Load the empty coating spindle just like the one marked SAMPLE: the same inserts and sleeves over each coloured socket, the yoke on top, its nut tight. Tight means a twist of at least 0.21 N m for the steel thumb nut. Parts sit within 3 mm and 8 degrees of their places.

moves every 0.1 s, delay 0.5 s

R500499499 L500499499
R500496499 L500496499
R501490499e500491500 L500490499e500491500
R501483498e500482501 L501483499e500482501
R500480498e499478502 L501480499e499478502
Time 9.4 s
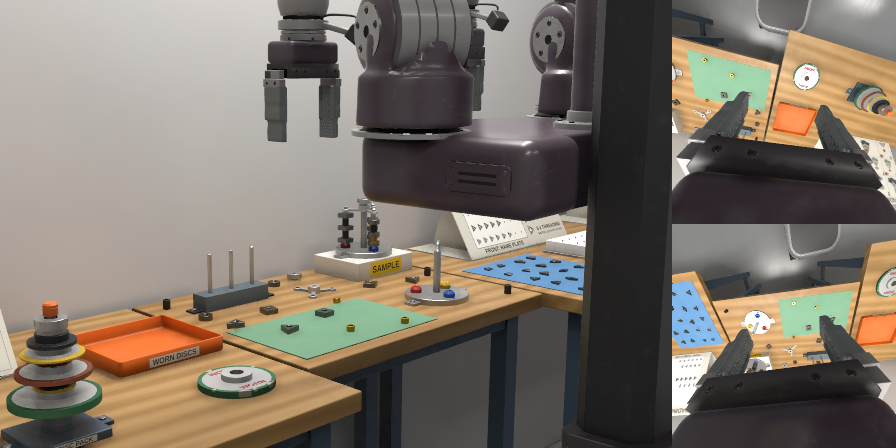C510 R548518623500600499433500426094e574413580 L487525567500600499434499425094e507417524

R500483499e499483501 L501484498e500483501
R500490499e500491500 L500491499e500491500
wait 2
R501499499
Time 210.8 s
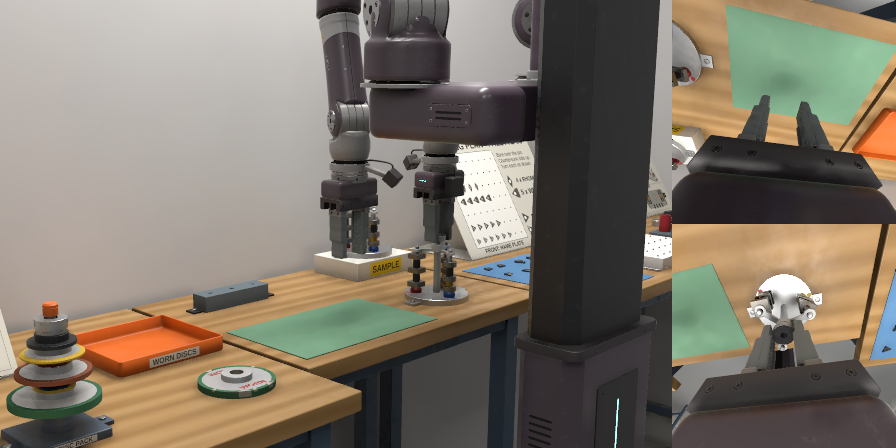C510 R549581675500600500577500564028e539456681 L505581636501600500429501429039e501455648

R501499499500556500500
R501500499500557501500
R501500499500557501500
R501499499500556500500
R501499499500556500500
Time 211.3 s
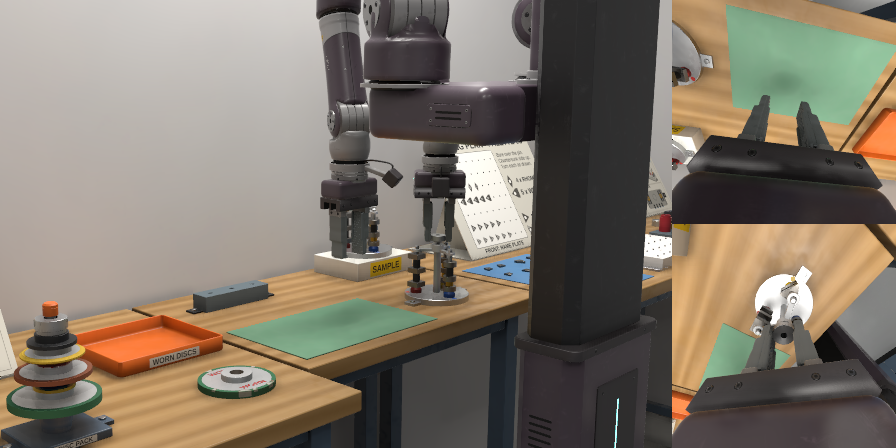C510 R549582675500600500597500475028e538456681 L505581636501600500429501429039e501455648

R501499499500557500500
R501499499499557500500
R501500499499556501500
R501500499500556500500
R501499499500556500500
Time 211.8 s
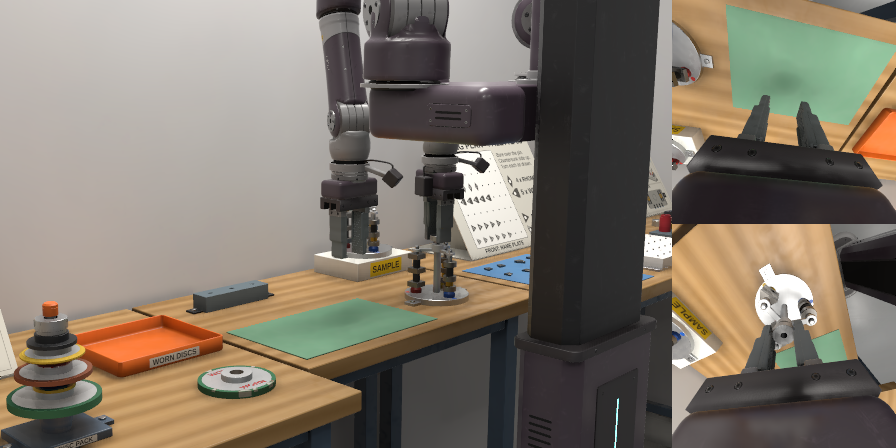C510 R549582675500600500528500404028e538456681 L505581636501600500429500429039e501455648

R501499499499557500500
R501499498499557500500
R501499498500556501500
R501499498500556501500
R501499498499556501500
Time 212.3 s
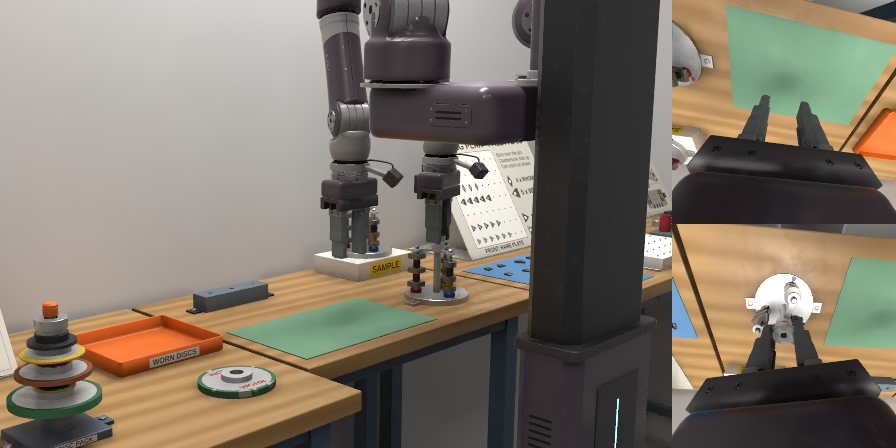C510 R549582676500600500432500427028e539456681 L505581636501600500429500429039e501455648

R501499498499556501500
R501499498500556501500
R501499498500557500500
R501499498500557501500
R501499499500556501500
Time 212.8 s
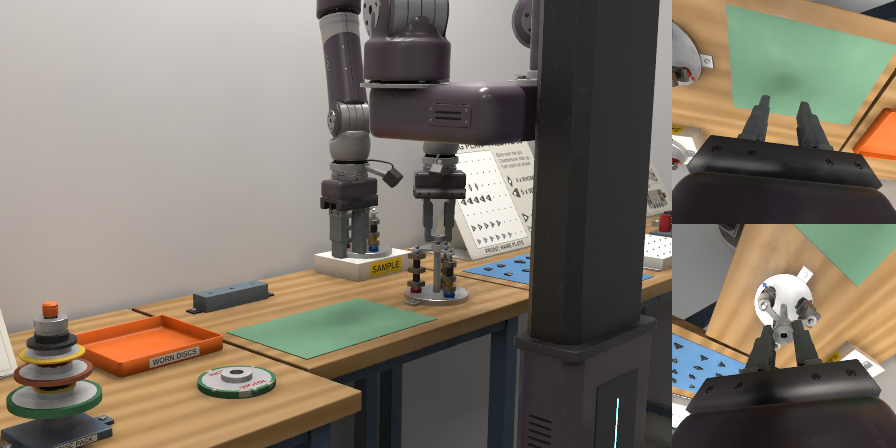C510 R549582676500600500402500521028e538456681 L505581636501600500429500429039e501455648

R501499499500556500500
R501499499500551500500
R501499499500540500500
R501499499500525500500
R501499499500511500500
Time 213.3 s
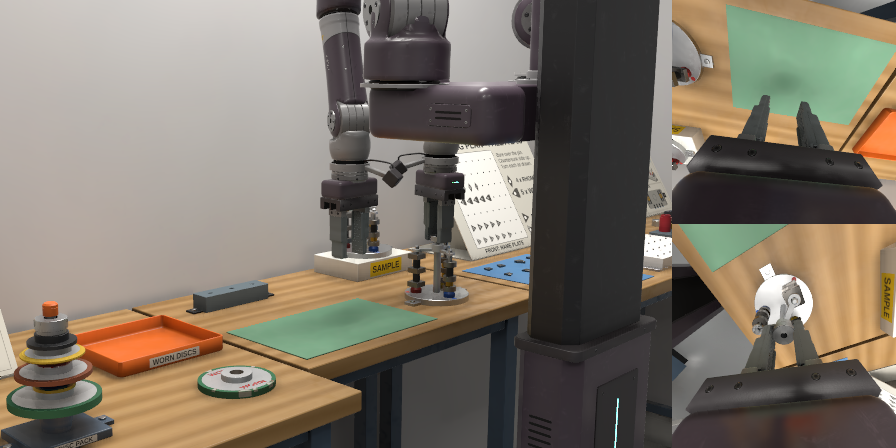C510 R549582675500600500468500595028e539456681 L505581636501600500429500429039e501455648

hold
hold
R501499499500500500510
R501499499500500500509
hold
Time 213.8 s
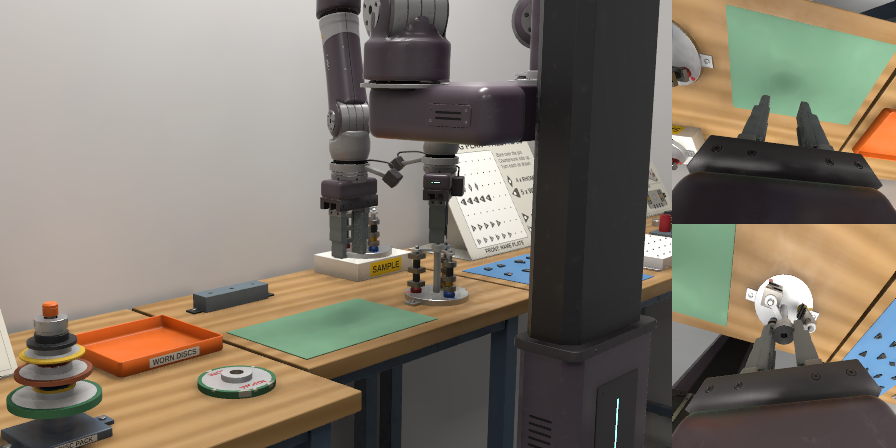C510 R549582675500600500528500596028e539456681 L505581636501600500429501429039e501455648

hold
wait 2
R500500499500498500500
R500500499500488500500
R500500499500476500500
R500499500500461500500
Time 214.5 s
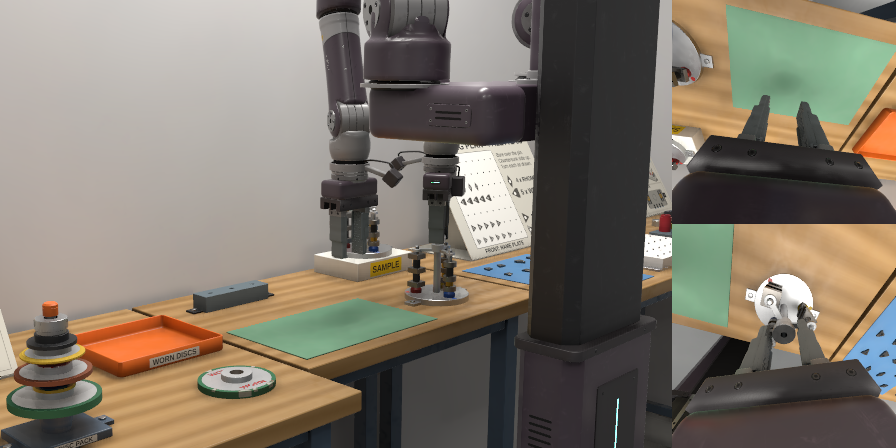C510 R549582675500600500529500596037e539456681 L505581636501600500429500429039e501455648

R500499499500450500500
R500499499500445500500
R501500499500444500500
R501500500500443500500
R501499500500444500500
R500499499500444500500
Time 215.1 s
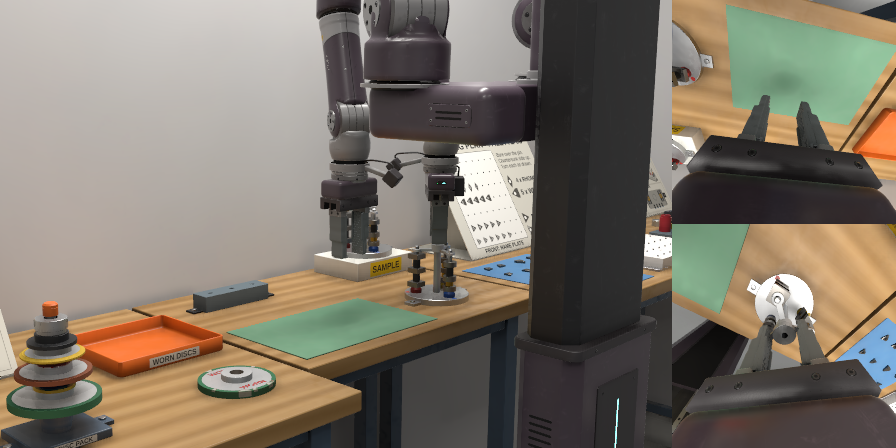C510 R549582675500600500486500599037e538456681 L505581636501600500429501429039e501455648

R500499499500444500500
R501499499501444500500
R501499499501444500500
R501500499500443500500
R500500499500443500500
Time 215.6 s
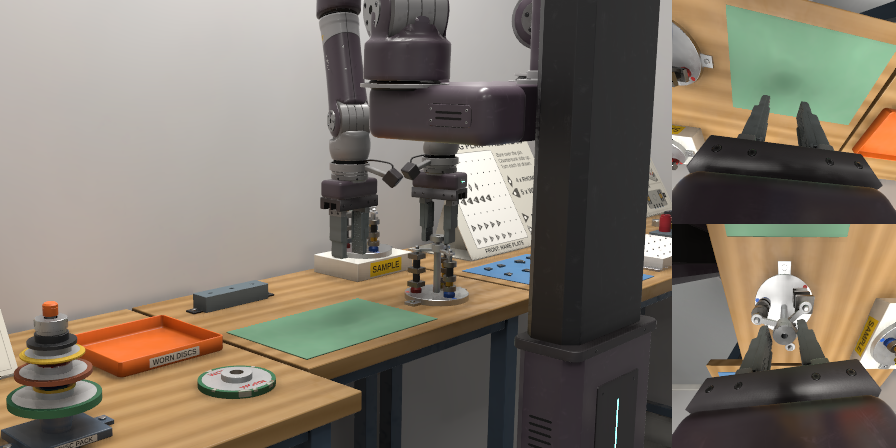C510 R549582675500600500408500539037e539456681 L505581636501600500429501429039e501455648

R500499499500444500500
R501499499500444500500
R501499499501444500500
R501499499501444500500
R500499499501444500500
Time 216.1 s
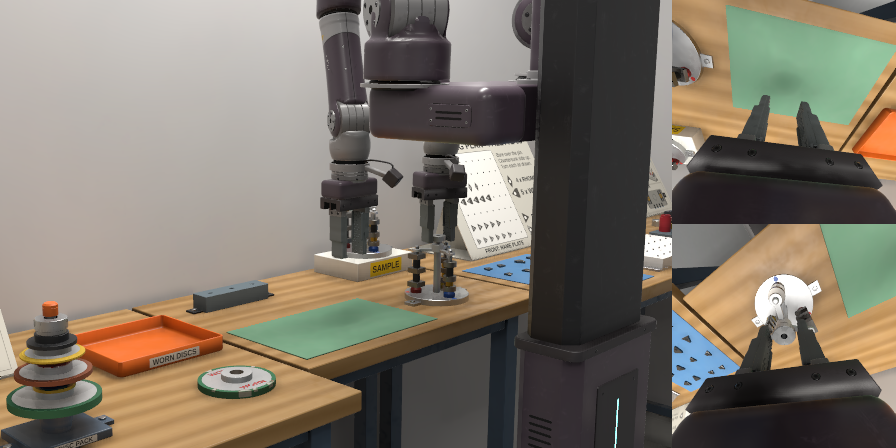C510 R549582675500600500420500440037e539456681 L505581636501600500429501429039e501455648

R500500500501443500500
R501500500501443500500
R501499499500444499500
R501499499500444499500
R500499499501444500500
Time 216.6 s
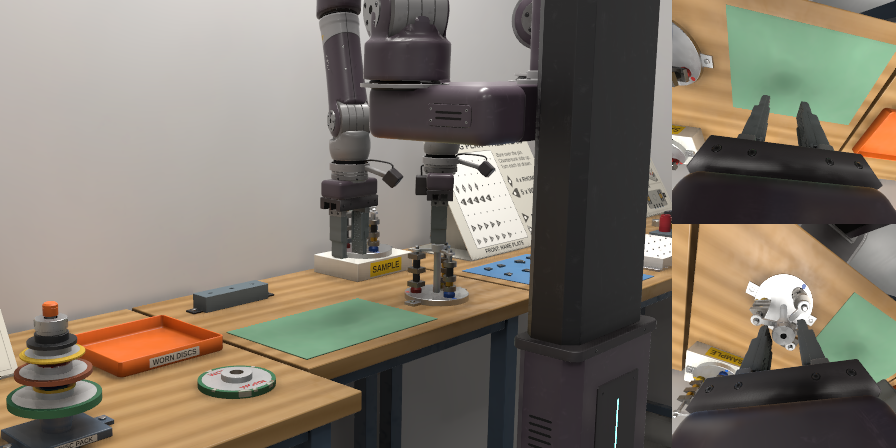C510 R549582675500600500510500400037e539456681 L505581636501600500429501429039e501455648

R500500499501444501500
R500499499501444500500e497501502 Le500500499
R501499499500444500500
R501499499500445500500
R501500500501455500500
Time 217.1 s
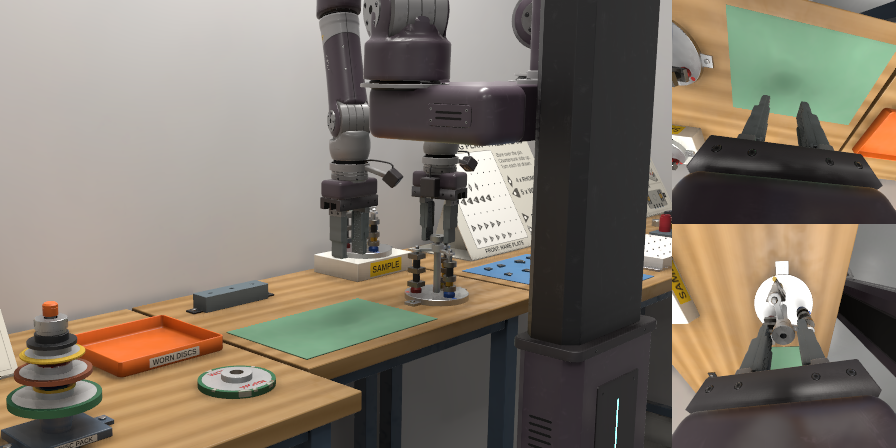C510 R549582675500600499591499458037e539456681 L505581636501600500429500429039e501455648

R501500499501467500500
R501499499500482500500
hold
hold
R500500499500500500463
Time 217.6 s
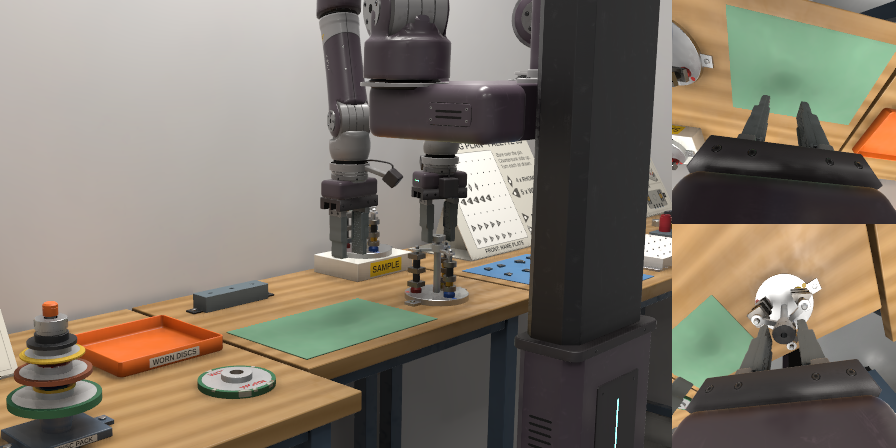C510 R549582675500600500584500554037e538456682 L505581636501600500429500429039e501455648

hold
hold
hold
R500499499500502500500
R500499499500512500500
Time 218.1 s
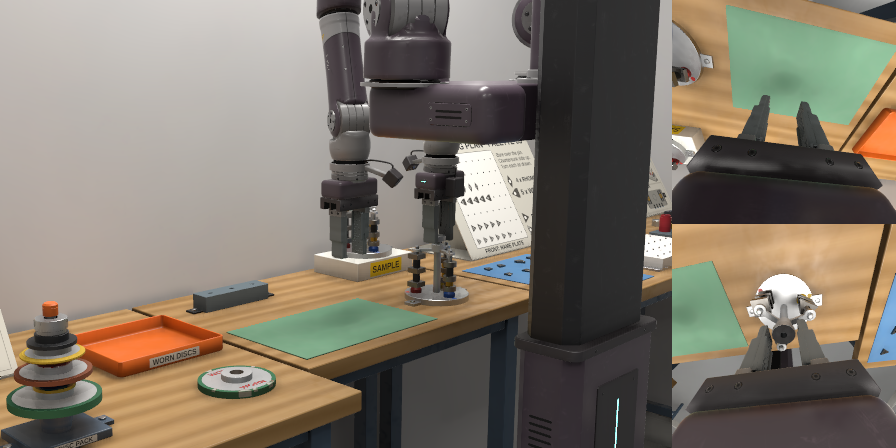C510 R549582675500600500570500571037e538456682 L505581636501600500429500429039e501455648

R500499499500524500500
R501499499500539500500
R501499499500550500500
R501499499500555500500
R501499499500557500500
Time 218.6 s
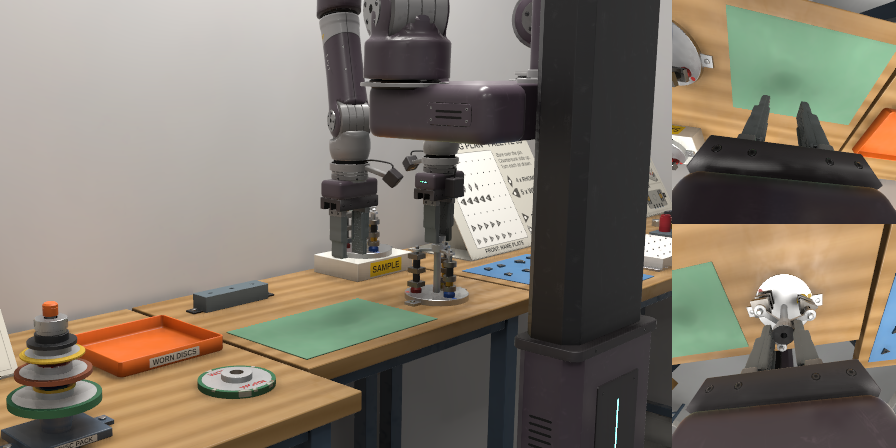C510 R549582675500600500575500567028e538456682 L505581636501600500429500429039e501455648

R501499499500557500500
R501499499500556500500
R501499499500556500500
R501499499500557501500
R501499499500557501500
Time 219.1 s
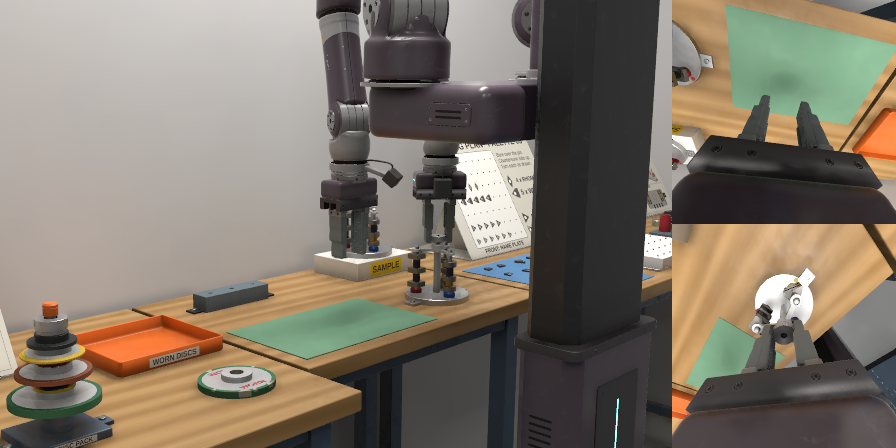C510 R549582675500600500599500485028e538456681 L505581636501600500429501429039e501455648

R501499499500556501500
R502499499500556500500
R502499499500557500500
R502499499499557500500
R502499499499556500500
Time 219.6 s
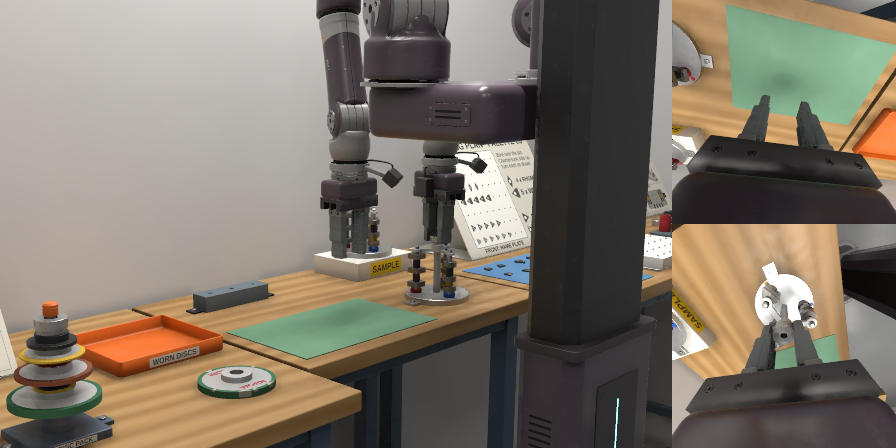C510 R549582675500600500537500407028e538456681 L505581636501600500429500429039e501455648

R502499498500556500500
R501499498500556500500
R501499498499557500500
R501499498499557500500
R501499498500556501500
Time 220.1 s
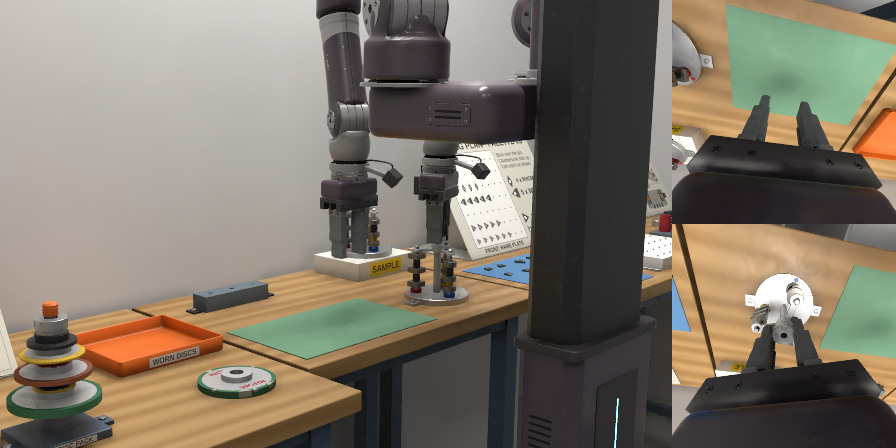C510 R549582676500600500440500420028e538456682 L505581636501600500429500429039e501455648

R501499498500556501500
R501499498499557501500
R501499498499557501500
R501499498500556500500
R501499498500556500500
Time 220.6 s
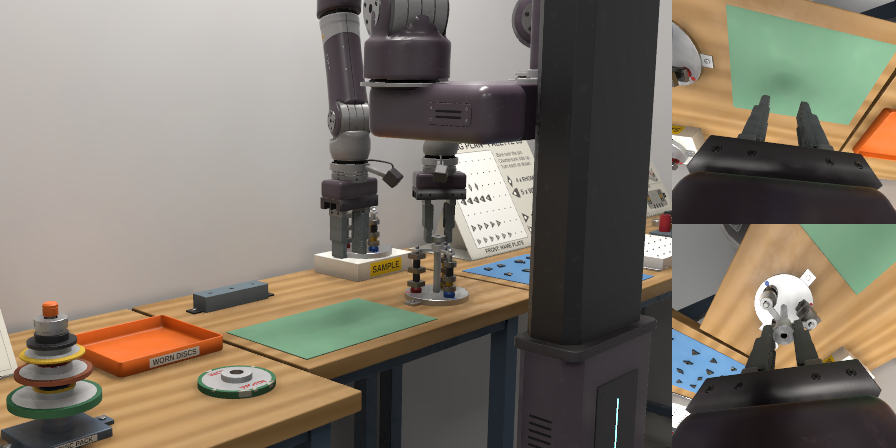C510 R549582676500600500401500511028e538456681 L505581636501600500429500429039e501455648

R501499499500556500500
R501499499500555500500
R501499499500545500500
R501499499500533500500
R501499499500518500500
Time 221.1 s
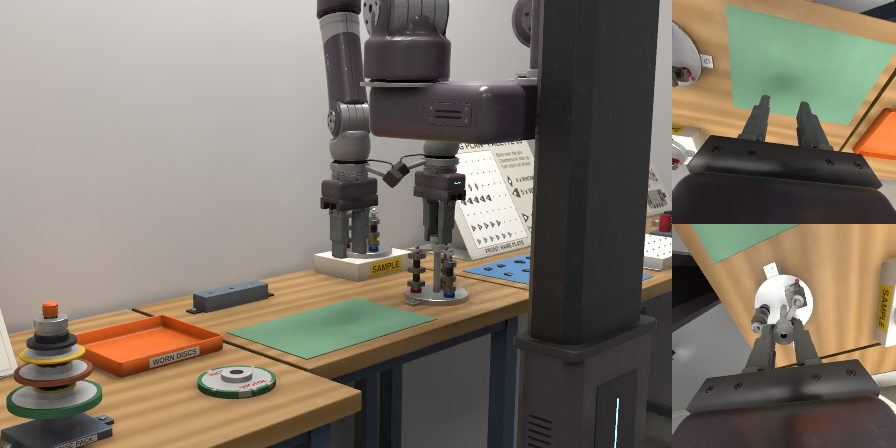C510 R549582676500600500459500591028e538456682 L505581636501600500429500429039e501455648

hold
R501499499500501500500
hold
hold
R501499499500500500510
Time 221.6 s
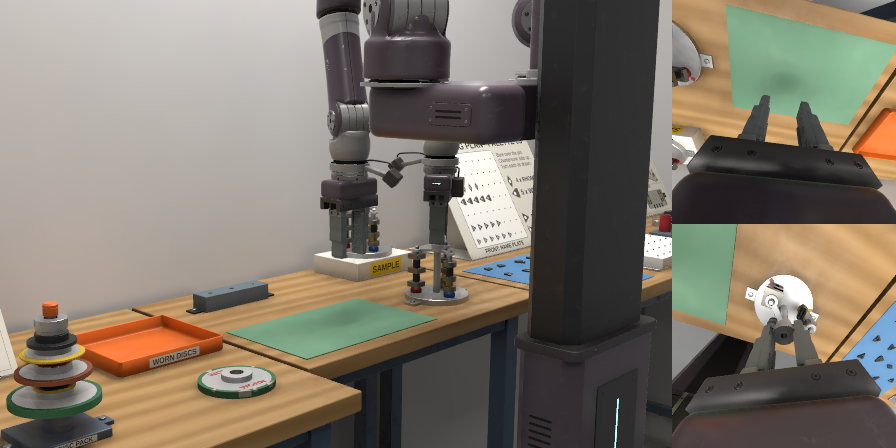C510 R549582675500600500528500596028e538457681 L505581636501600500429501429039e501455648

R501499499500500500509
R500499499500498500500
R500499499500488500500
R500500499500476500500
R500500500500461500500
R500499500500450500500
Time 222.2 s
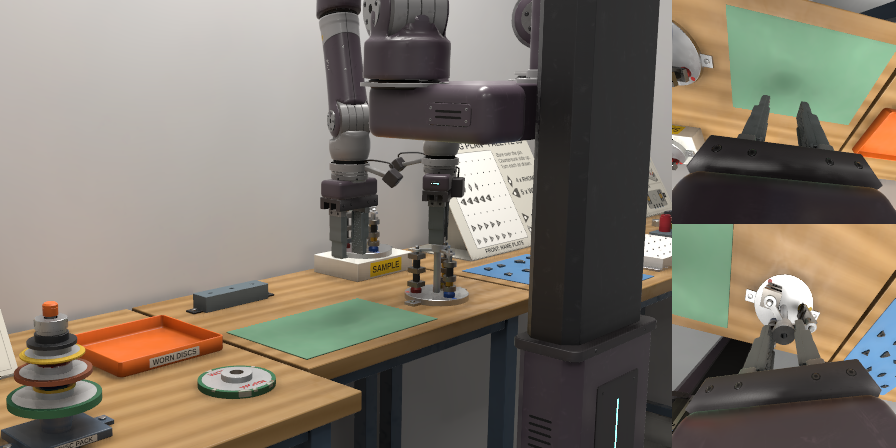C510 R549582675500600500529500596038e538456682 L505581636501600500429501429039e501455648

R500499499500445500500
R501499499500443500500
R501499499500443500500
R501499499500444500500
R500500499501444500500
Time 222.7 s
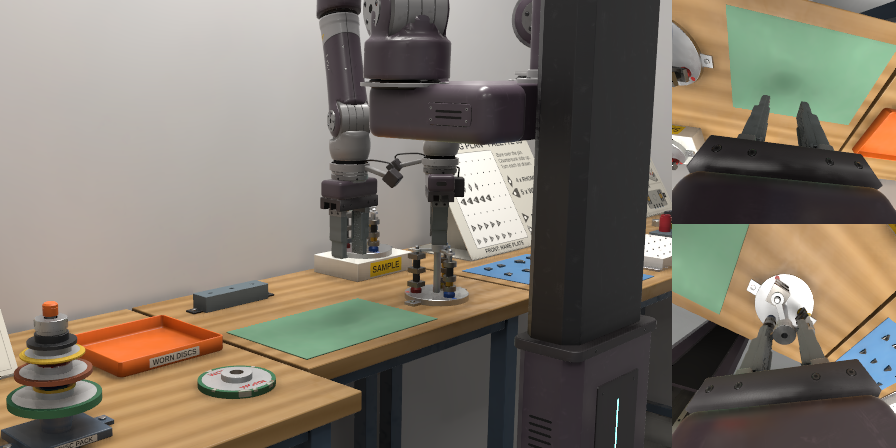C510 R549582675500600500486500599037e538456682 L505581636501600500429501429039e501455648

R500500499501444500500
R501499499500443500500
R501499499500443500500
R501499500500444500500
R500499500500444500500
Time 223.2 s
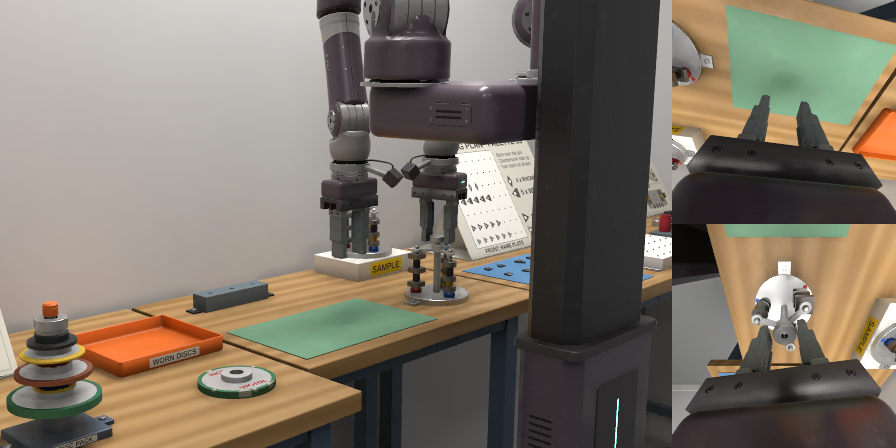C510 R549582675500600500408500539037e538456681 L505581636501600500429500429039e501455648

R500499499500444500500
R500500499501443500500
R501500499501443500500
R501499499501444500500
R501499499501444500500
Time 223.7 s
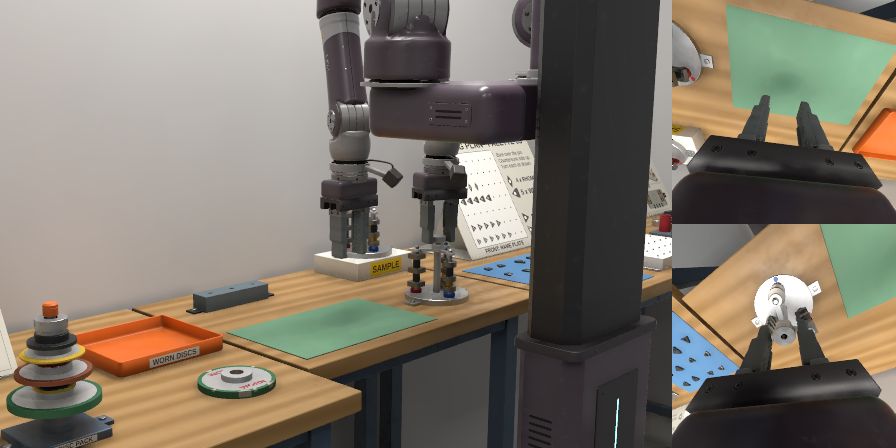C510 R549582675500600500419500441037e538456682 L505581636501600500429501429039e501455648

R501499499501444500500
R500499499500444499500
R500499499500444499500
R500500500501443500500
R501500500501443501500
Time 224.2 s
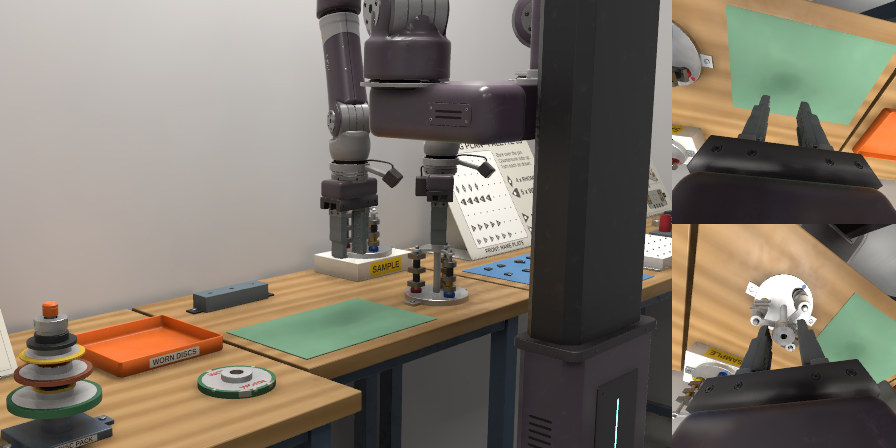C510 R549582675500600500510500400037e538456682 L505581636501600500429501429039e501455648

R501499499501444500500
R501499499500444500500
R500499499500444500500
R501500499501446500500
R501500499501455500500
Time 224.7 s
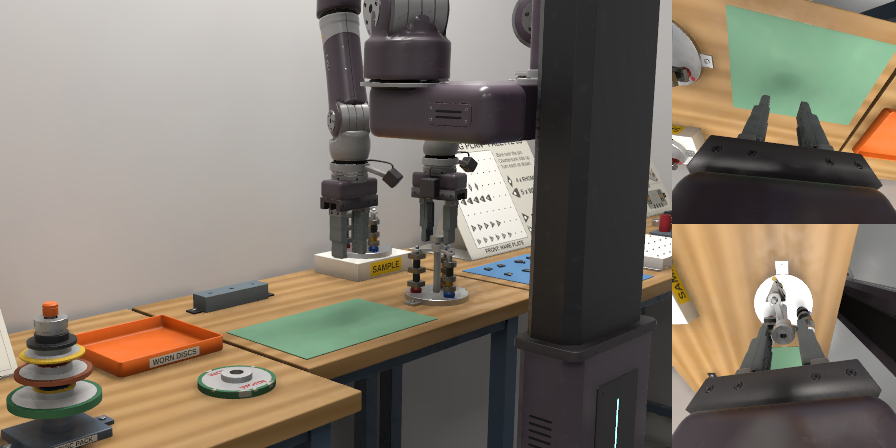C510 R549582675500600500591500458037e538457682 L505581636501600500429501429039e501455648

R501499499500467500500
R500499499500482500500
hold
hold
R501499500500500500463
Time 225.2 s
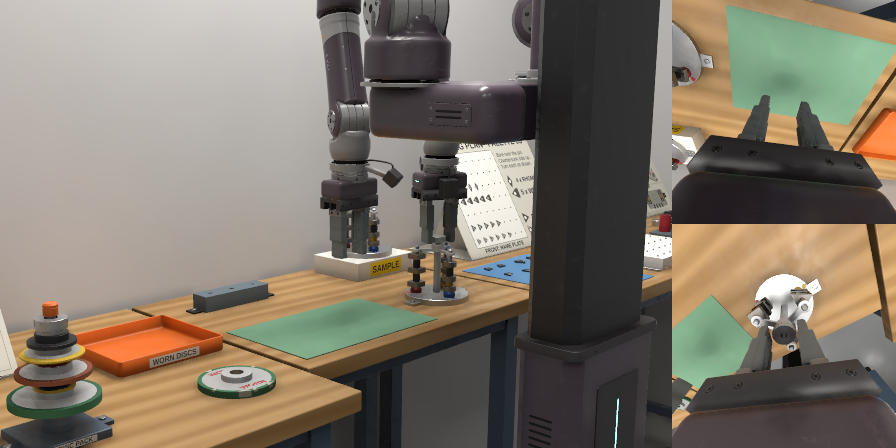C510 R549582675500600500584500554037e538457681 L505581636501600500429500429039e501455648

hold
hold
hold
R500499499500502500500
R500499499500512500500
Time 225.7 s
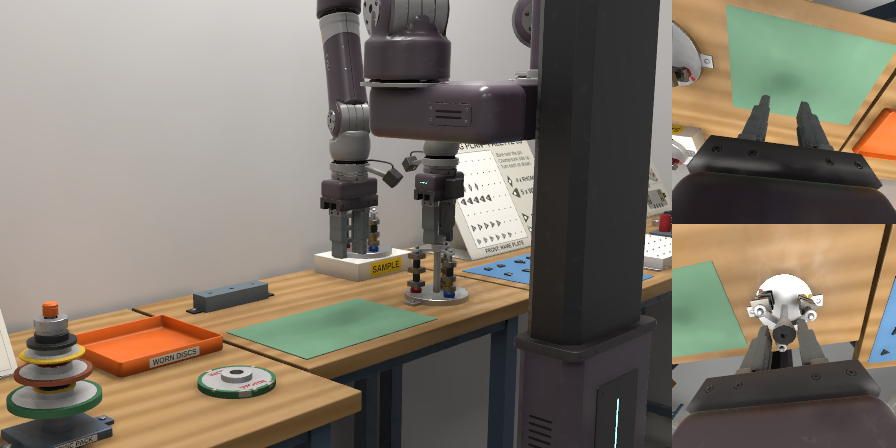C510 R549582675500600500570500572029e538456681 L505581636501600500429501429039e501455648

R500499499500524500500
R500499499500539500500
R501499499500550500500
R501499499500555500500
R501499499500557500500
R501499499500557501500
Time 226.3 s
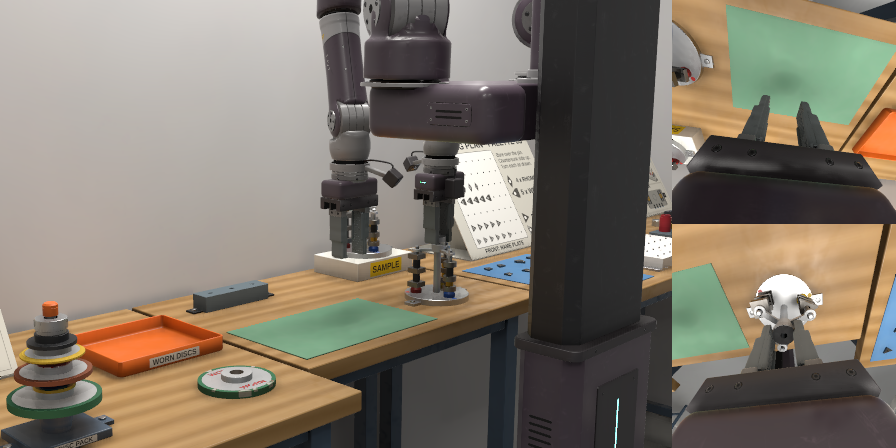C510 R549582675500600500578500563028e538456681 L505581636501600500429500429039e501455648

R501499499500556501500
R501499499500556501500
R501499499499556501500
R501499499499557501500
R502499499500557500500
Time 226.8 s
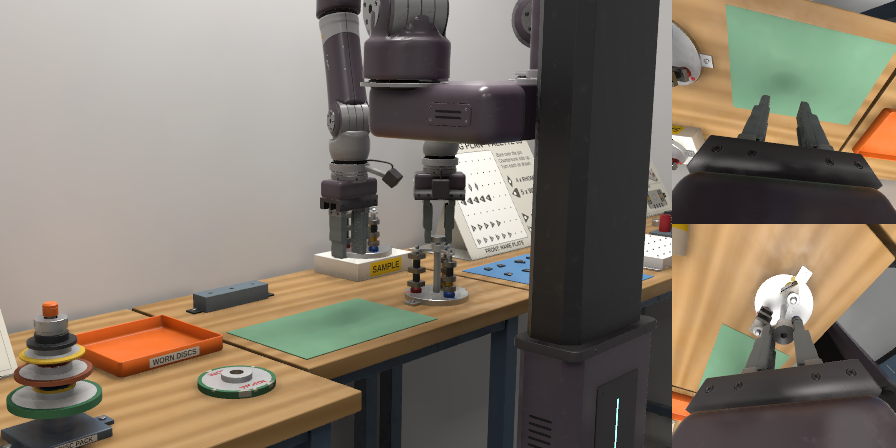C510 R549582675500600500597500475028e538456681 L505581636501600500429501429039e501455648

R502499499500556499500
R502499499500556500500
R502499499500557500500
R502499499499557500500
R502499498499556500500
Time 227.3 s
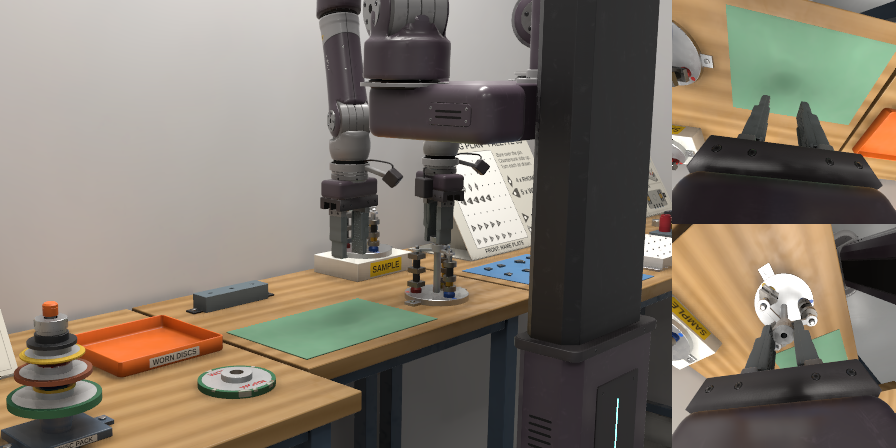C510 R549582675500600500528500404028e538457681 L505581636501600500429500429039e501455648

R502499498499556500500
R501499498499556500500
R501499498499556500500
R501499498499557501500
R501499498500557501500
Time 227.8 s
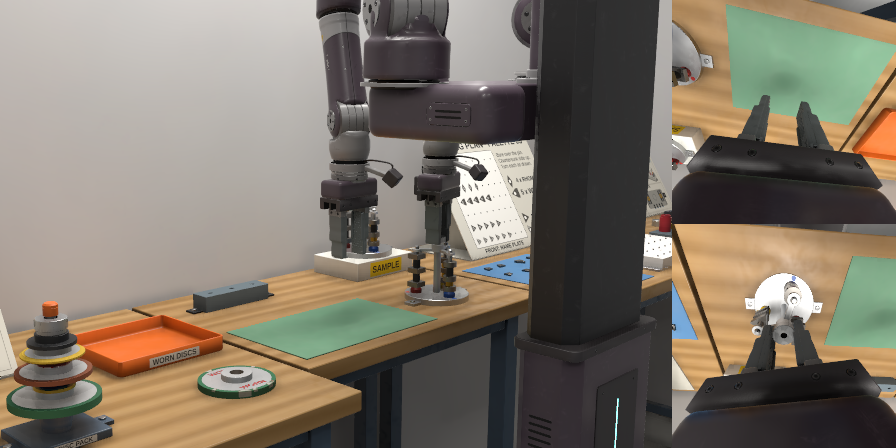C510 R549582676500600500432500427028e538457681 L505581636501600500429500429039e501455648

R501499498500556501500
R501499498500556501500
R501499498500557501500
R501499498500556501500
R501499498500556501500
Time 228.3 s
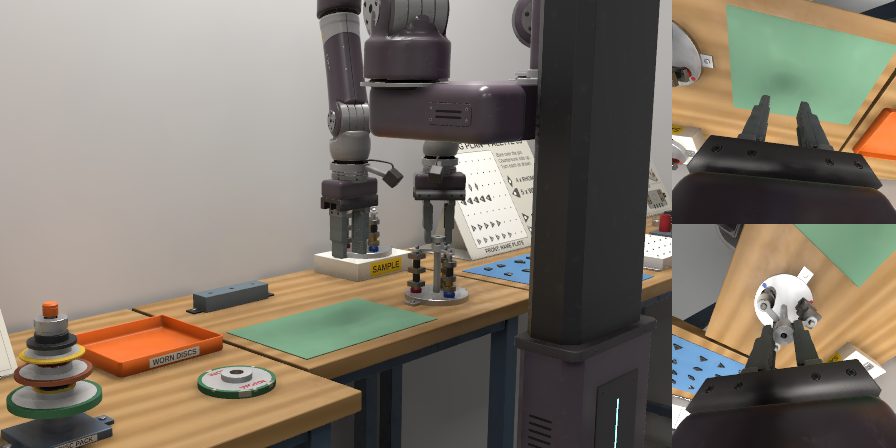C510 R549582676500600500402500522028e538457681 L505581636501600500429500429039e501455648

R500499499500555500500
R500499499500545500500
R500499499500533500500
R500499499500518500500
hold
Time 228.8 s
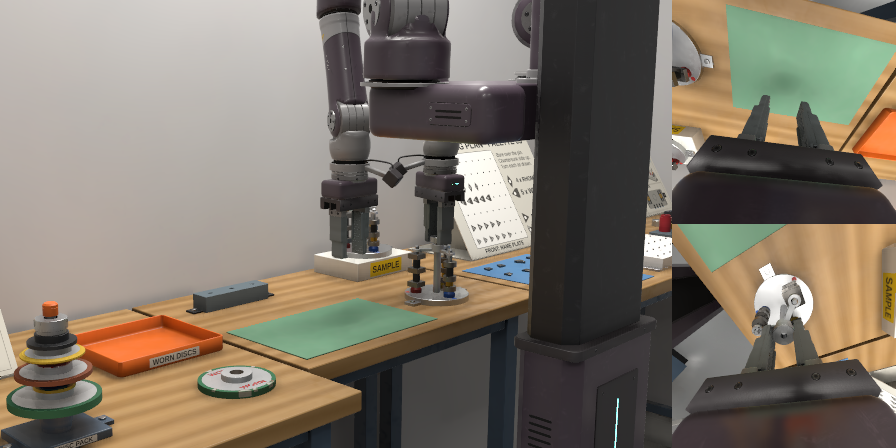C510 R549583676500600500468500595028e538457681 L505581636501600500429500429039e501455648

hold
R500499499500500501510
R500499499500500501509
R501499499500498500500
R501500499500489500500
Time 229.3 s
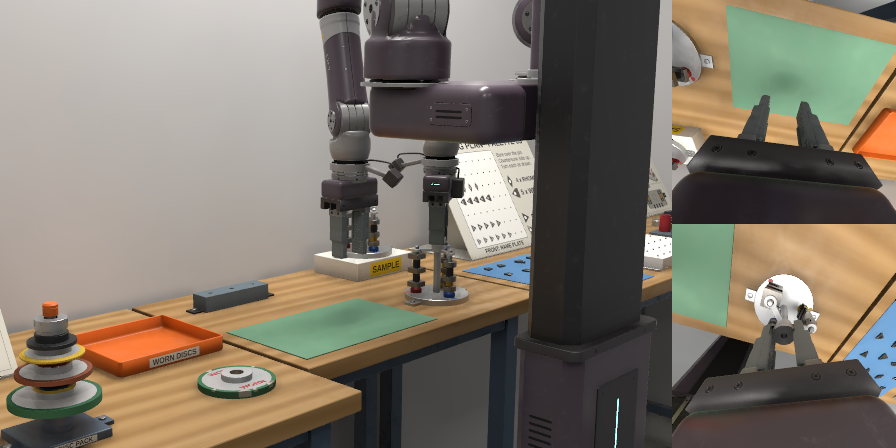C510 R549583675500600500529500596028e538457681 L505581636501600500429500429039e501455648

R501500499500478500500
R501500499500464500500
R500499499500453500500
R500499499501448500500
R500499499501447500500
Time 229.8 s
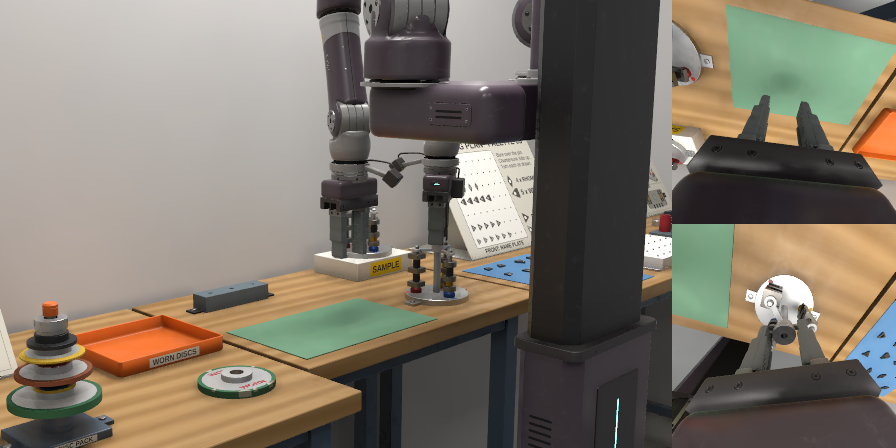C510 R549582675500600500526500597037e538457681 L505581636501600500429501429039e501455648

R501499499500448500500
R501499500500448500500
R501500500500448500500
R500500499501447500500
R501499499501447500500
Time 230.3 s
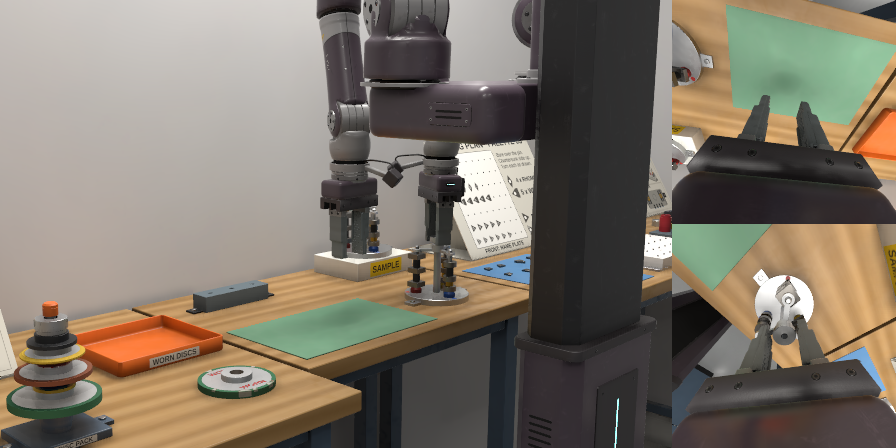C510 R549583675500600500452500588037e538457681 L505581636501600500429500429039e501455648

R501499499501447499500
R501499499500448499500
R500499499500448500500
R500499499500447500500
R501500499501447500500
